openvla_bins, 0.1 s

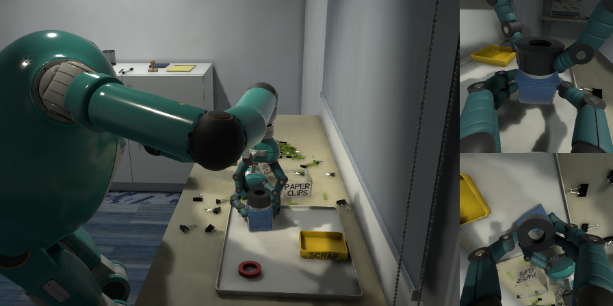R 72 98 1062, 1 94 35, -92 -13 37, 50, tips 0 -34 145, 12 33 147, -12 33 146. L 71 144 1091, 11 58 -81, -99 5 -10, 51, tips 0 35 145, 12 -33 146, -12 -33 146. Base. Camera 558, -2 -94 -35

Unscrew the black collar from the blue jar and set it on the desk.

128 128 128 128 89 113 71 128 128 128 128 128 128 128 128 128 128 128 128 128 128 128 74 128 128 128 128 128 128 128 128 128 128 128 128
